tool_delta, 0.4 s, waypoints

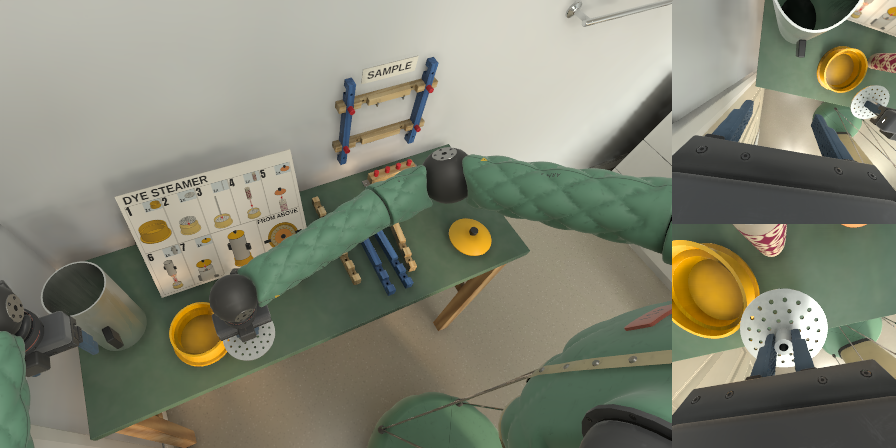R -145 939 280, 1 100 -1, 92 0 40, 21. L -420 737 170, 0 100 0, 91 0 41, 82. Base. Camera 1051, 5 85 52, 100 -6 0

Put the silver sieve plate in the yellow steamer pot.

R549433507501501500479 L500501499 B500500500
